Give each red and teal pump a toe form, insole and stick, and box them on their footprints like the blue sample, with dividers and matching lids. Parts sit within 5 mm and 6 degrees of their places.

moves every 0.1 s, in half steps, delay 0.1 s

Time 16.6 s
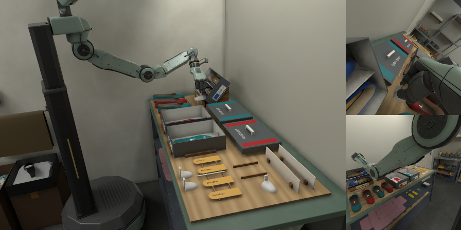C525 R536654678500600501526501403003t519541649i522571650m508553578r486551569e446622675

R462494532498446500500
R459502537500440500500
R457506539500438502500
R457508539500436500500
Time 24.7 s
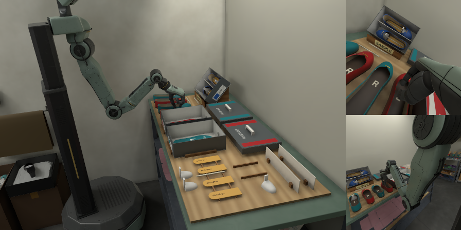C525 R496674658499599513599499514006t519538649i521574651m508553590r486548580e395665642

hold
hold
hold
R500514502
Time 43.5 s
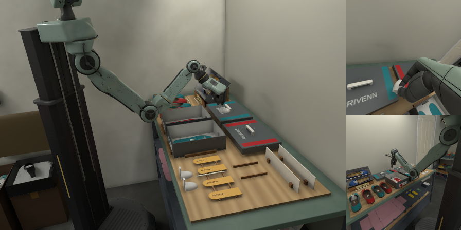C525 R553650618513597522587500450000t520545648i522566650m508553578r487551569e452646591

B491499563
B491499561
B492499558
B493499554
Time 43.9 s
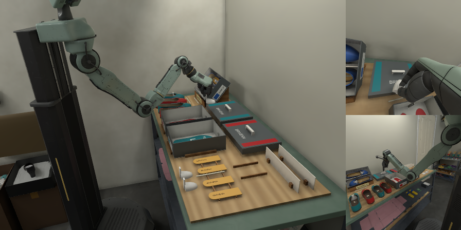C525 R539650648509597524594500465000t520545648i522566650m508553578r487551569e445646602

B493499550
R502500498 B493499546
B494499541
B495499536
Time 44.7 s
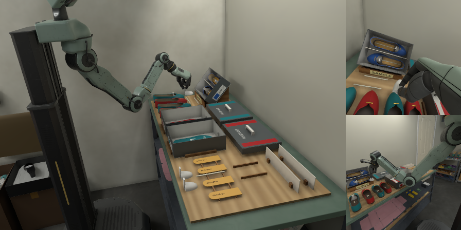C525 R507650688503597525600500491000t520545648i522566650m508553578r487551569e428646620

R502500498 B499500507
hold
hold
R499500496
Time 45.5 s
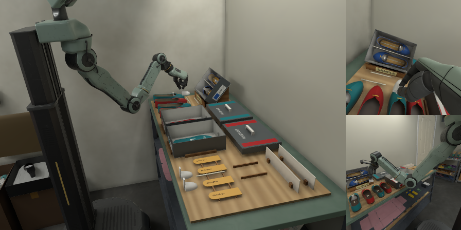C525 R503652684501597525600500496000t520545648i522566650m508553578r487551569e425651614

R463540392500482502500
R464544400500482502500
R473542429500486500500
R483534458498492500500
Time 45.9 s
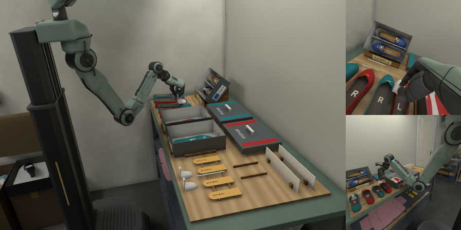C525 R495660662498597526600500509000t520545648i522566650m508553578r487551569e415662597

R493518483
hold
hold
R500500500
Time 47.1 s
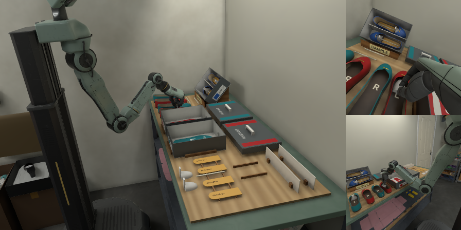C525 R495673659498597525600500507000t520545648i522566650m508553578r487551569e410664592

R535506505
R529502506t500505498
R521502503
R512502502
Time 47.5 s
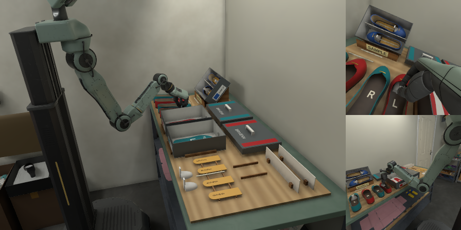C525 R502674660498597525600500507000t520545648i522566650m508553578r487551569e414663594

hold
hold
hold
R498502498500502500500
R497502496500504500500
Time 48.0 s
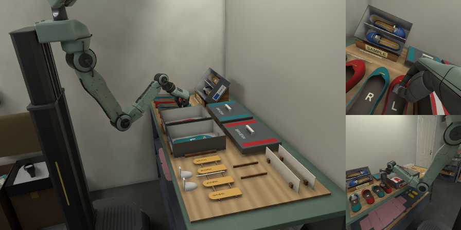C525 R503675660498597525600500506000t520545648i522566650m508553578r487551569e415663594

hold
hold
hold
R500500500t500503499i500498499
Rt500499500i500499500
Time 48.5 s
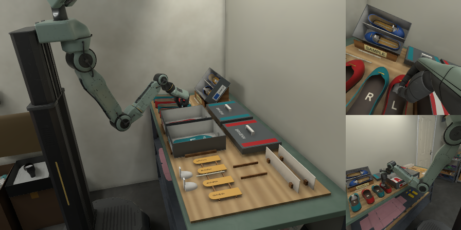C525 R503675660499597525600500505000t520545648i522566650m508553578r487551569e414663594

Ri500501500
Rt500499500
Ri500501500
Rt500499500i500502500
Rt500498500i499503500
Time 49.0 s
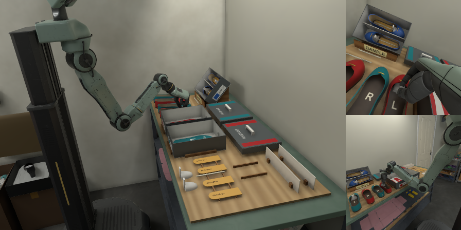C525 R503675660499597525600500505000t520544648i522568650m508553578r487551569e414663594

hold
Rt500498500i499503500m500500502r500499504
Rr500499506
R500492498t500498500i500502500m500499508r500499507
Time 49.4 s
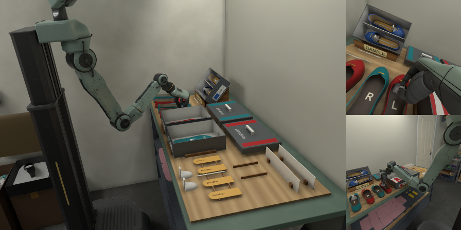C525 R503675660499597525600500505002t519541648i521571650m508553579r487550571e414663594

R499476496r500499506
R500458484t500499501m500501505r500499504
R499444466498500500500m500500503
R496442436496500501500m500500503r500500501
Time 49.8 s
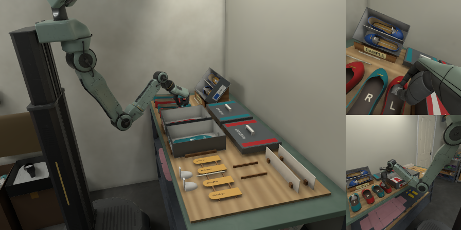C525 R503668657499597525600500505004t519540649i522572650m508553586r487548579e417662595

R495448404496500501500r500500501
R494464382494498501500m500500502
R494480371494498501500
R494492367494498501500
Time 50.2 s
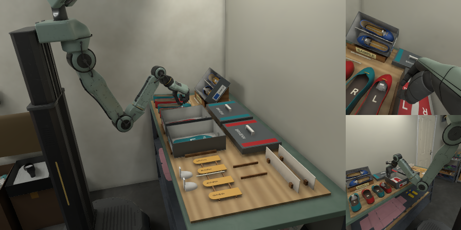C525 R502658636499598522600500505004t519540649i522572650m508552589r487548580e417663587

R494498365492498499500
R494502365492498499500
R494502367492498501500
R494500367492498501500
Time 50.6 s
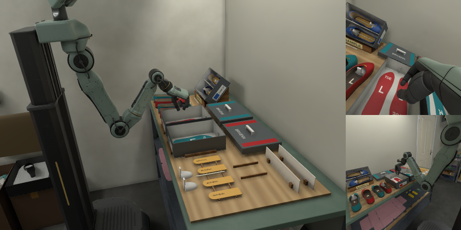C525 R500658606500598518600499507004t519540649i522572650m508552590r487548580e413666577

R494502365
R494502367494500501500
R494502367492498499500
R494500367492498499500
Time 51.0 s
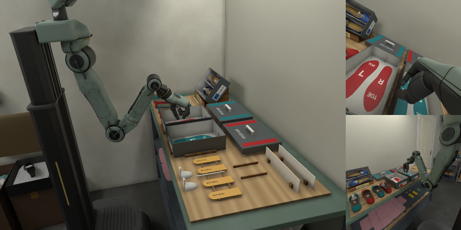C525 R499658581499599515600500508004t519540649i522572650m508552590r487548580e412666570

R494500367492498499500
R494502367492498501500
R494502369492500501500
R496506369492500499500
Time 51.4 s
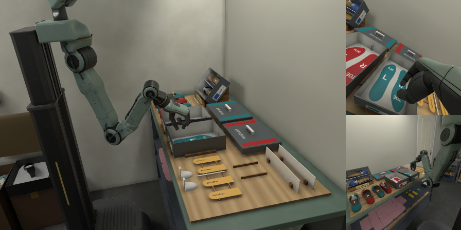C525 R497658548500600509600499510004t519540649i522572650m508552590r487548580e415664557

R494514369494498499500
R494522371494498499500
R494530371492500499500
R496536379492500499500
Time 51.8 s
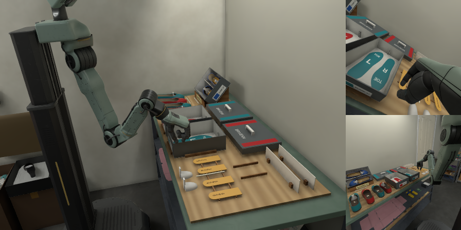C525 R496661522500600506599499511004t519540649i522572650m508552590r487548580e416662549

R495540389494500499500
R495540416494500501500
R498534448
R500522476
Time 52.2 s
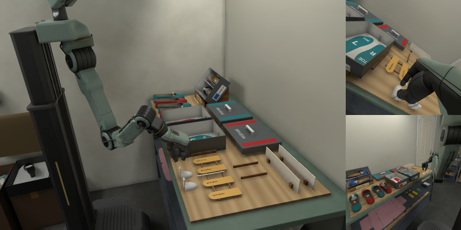C525 R495670497500600502599500512004t519540649i522572650m508552590r487548580e415660540

R501510494
R502502500498500498500
hold
R500500502
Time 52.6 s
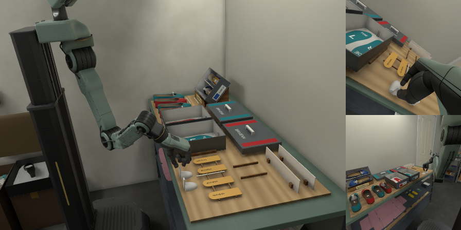C525 R495672495501600501599499512004t519540649i522572650m508552590r487548580e415660540

hold
hold
R500500502
hold
R500500502
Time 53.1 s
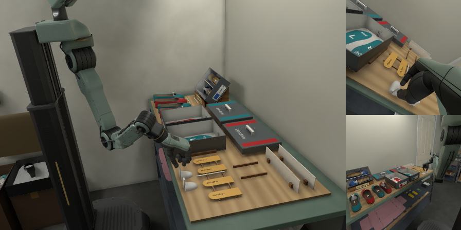C525 R495672495501600501599499512004t519540649i522572650m508552590r487548580e415660540

hold
hold
R498508498
R498518498498500502500
R498520498
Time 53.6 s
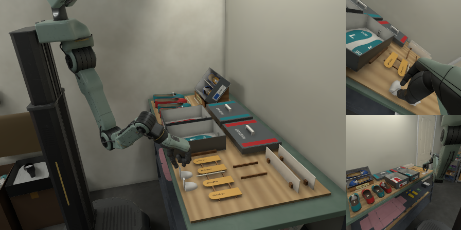C525 R494674495500600501599499511004t519540649i522572650m508552590r487548580e415660540

R500516500
hold
R500502500
hold
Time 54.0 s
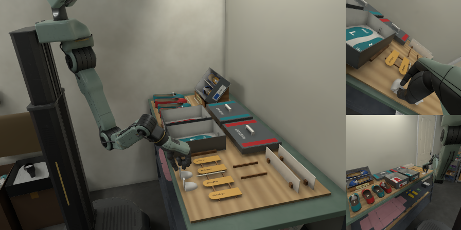C525 R494676495500600500599500512004t519540649i522572650m508552590r487548580e414661541

hold
hold
hold
R500500498
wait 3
Rt500505500i500498501
Rt500506500i500497501
Rt500506500i500495500
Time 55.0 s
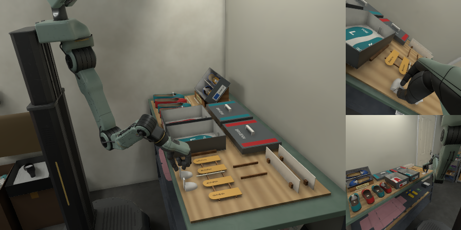C525 R494677495500600500599500512001t519542649i522572651m508552590r487548580e414661541

Rt500506500i500493500
Rt500506500i501494500
Rt501503498i501496498m500500499
Rt501507497i501493497m500500497r500500497
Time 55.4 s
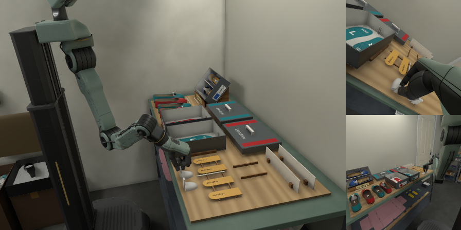C525 R494676495500600500599500512000t519546650i522568652m508552590r487548580e414661541

Ri501493497m500499496r500500496
Rt500508498i501492498m500500496
Rm500500496r500500497
Rm500500496r500500497
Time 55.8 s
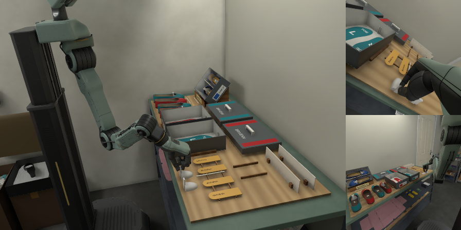C525 R494677495500600500599500512000t519547649i522567651m508552586r487548576e414661541

hold
Rt501507498m500500496r500501497
R500490502
R500474502
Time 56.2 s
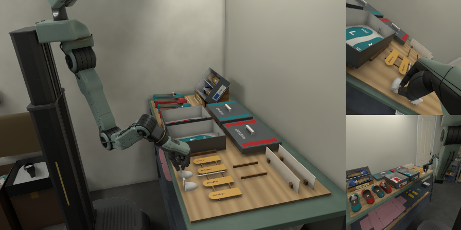C525 R494676495500600500599500512000t519547649i522567651m508552580r487549572e414661541

R504460516m500501498r500501498
R512452539
R519448568
R525444595
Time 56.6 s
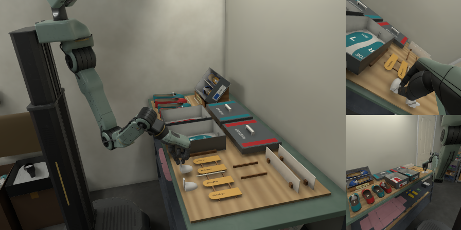C525 R496667501500600500599500511000t519547649i522567651m508553578r487550570e417660542

R527440613
R526438619
R524448618
R522468616
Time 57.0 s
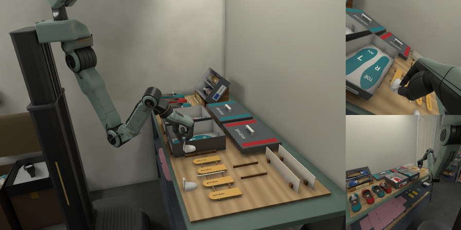C525 R502654525500600499599500511000t519547649i522567651m508553578r487550570e424659550

R520484620
R518494629
R515498635
R513500636
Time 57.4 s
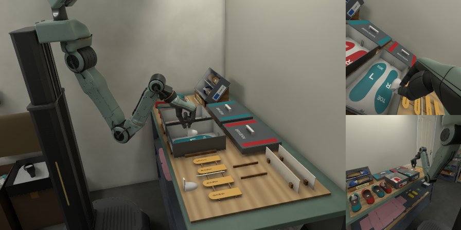C525 R506651553500600499599500511000t519547649i522567651m508553578r487550570e426661562

R509500636
R505500637
R501500635
R499500636
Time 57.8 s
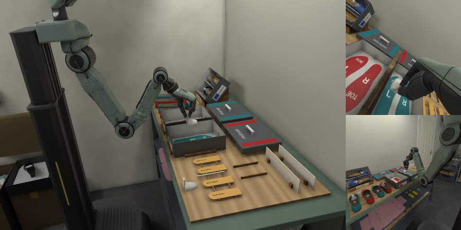C525 R508651583500600499599500511000t519547649i522567651m508553578r487550570e426661575

R497500636
R492500635
R488500635
R484500636
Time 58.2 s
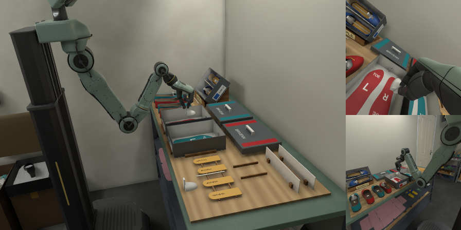C525 R507651609500600499599500511000t519547649i522567651m508553578r487550570e426660585

R482500634
R478500635
R474504633
R472512632
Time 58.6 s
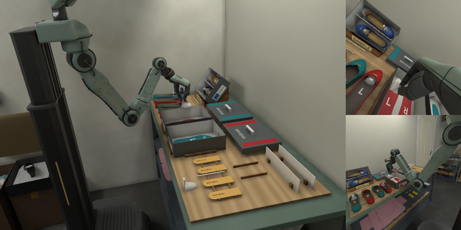C525 R503651643500600499599500511000t519547649i522567651m508553578r487550570e425656603

R469520630
R465522629
R461522627
R459524626
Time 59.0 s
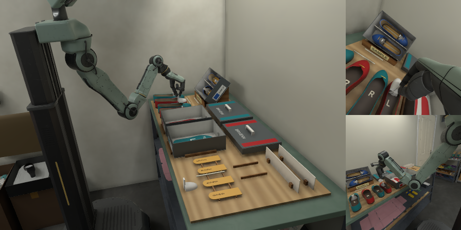C525 R495655672500600499599500511000t519547649i522567651m508553578r487550570e422652616

R456522622t502507498i501492497r500501499
R457520614
R463522591
R477522558
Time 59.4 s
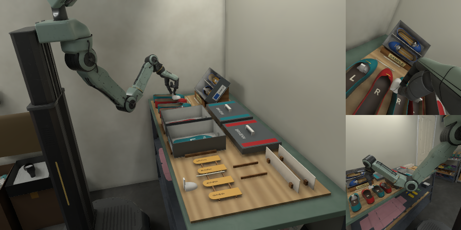C525 R486660698500600499599500512000t520547649i522567651m508553578r487551569e418646628

R490516528
R497508507
hold
R502500498502500500500
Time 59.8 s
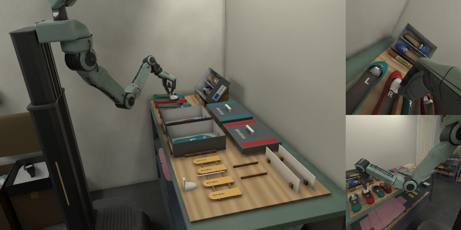C525 R483663704500600499599500512000t520547649i522567651m508553578r487551569e417646629

hold
R500502500500504498500
R498510500497508494500
R496524503495508495500
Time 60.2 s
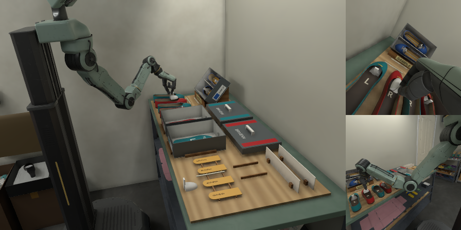C525 R484664704501600500600499510000t520547649i522567651m508553578r487551569e416646629

R496540503
R504542501
R518534501
R529520504
